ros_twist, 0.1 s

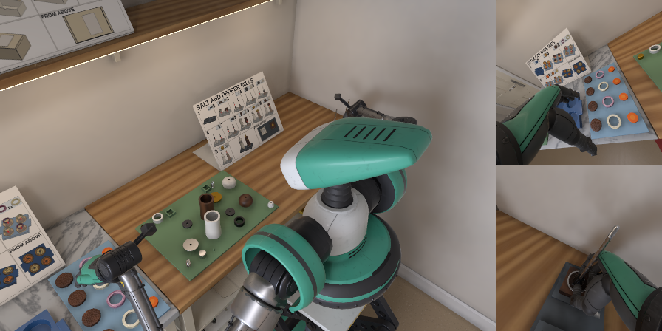R 444 -785 37, 38 2 -93, 11 -99 2, 10, tips 18 29 107, 18 63 108, 6 45 63, -10 43 56, -22 42 51. L 342 480 239, 0 0 -100, -96 -26 0, 96, tips 15 12 123, 21 -106 124, 4 -106 125, -13 -107 122, -28 -104 102. Base. Camera -231 600 1037, 52 -55 -65, -73 -69 0

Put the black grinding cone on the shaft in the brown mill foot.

right_twist: {linear: {x: 0.000, y: 0.000, z: 0.000}, angular: {x: 0.00, y: 0.00, z: 0.00}}
right_gripper: {position: 0.000}
right_thumb: {thumb_x: 0.004, thumb_y: -0.013, thumb_z: 0.006}
right_index: {index_x: -0.003, index_y: 0.020, index_z: 0.009}
right_middle: {middle_x: 0.000, middle_y: 0.000, middle_z: 0.000}
right_ring: {ring_x: 0.000, ring_y: 0.000, ring_z: 0.000}
right_little: {little_x: 0.000, little_y: 0.000, little_z: 0.000}
left_twist: {linear: {x: 0.000, y: 0.000, z: 0.000}, angular: {x: 0.00, y: 0.00, z: 0.00}}
left_gripper: {position: 0.096}
left_thumb: {thumb_x: 0.000, thumb_y: 0.000, thumb_z: 0.000}
left_index: {index_x: 0.000, index_y: 0.000, index_z: 0.000}
left_middle: {middle_x: 0.000, middle_y: 0.000, middle_z: 0.000}
left_ring: {ring_x: 0.000, ring_y: 0.000, ring_z: 0.000}
left_little: {little_x: 0.000, little_y: 0.000, little_z: 0.000}
cmd_vel: {linear: {x: 0.000, y: 0.000}, angular: {z: 0.00}}
